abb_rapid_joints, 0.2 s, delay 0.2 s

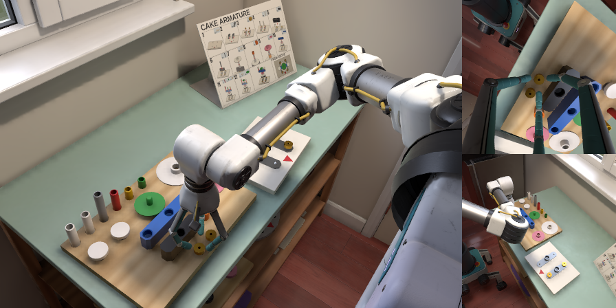R joints 66 47 -95 130 62 -84 83, 402 -122 65, -1 0 -100, 100 5 -1, 39, tips 0 -26 200, 22 13 199, -23 13 200. Torso joints 427. Base. Camera 86 277 830, 39 -62 -69, -81 -58 7
MoveAbsJ [65.6,46.9,-95.5,130.2,61.7,-83.9,83.0], vmax, fine, tool0;
g_MoveTo 39.3;
Set_thumb [0.0,-26.4,199.9];
Set_index [22.3,12.9,199.4];
Set_middle [-22.6,12.9,199.9];
Set_torso [426.6];
Set_base [0.0,0.0,0.0];

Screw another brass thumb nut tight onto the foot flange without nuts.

MoveAbsJ [64.8,46.6,-96.0,129.4,60.6,-83.2,82.8], vmax, fine, tool0;
g_MoveTo 39.2;
Set_index [22.1,12.8,199.3];
Set_middle [-22.5,12.8,199.9];
